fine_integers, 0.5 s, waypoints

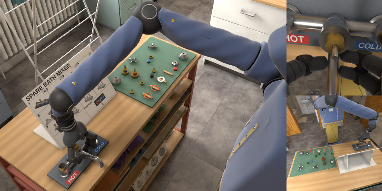R 721 226 73, -25 0 -97, -3 -100 1, 17, tips 0 -22 159, 15 18 160, -15 18 160. Base. Camera 175 694 1192, 33 -58 -74, -88 -48 -1
72147,22612,7324,31123,-520,-3908,1709,0,-2182,15854,1517,1768,15984,-1517,1786,16024,0,0,0

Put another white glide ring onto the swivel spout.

72071,21224,10951,31118,-592,-3836,4185,0,-3237,15910,1517,3062,15978,-1517,3080,16021,3,-1,-2
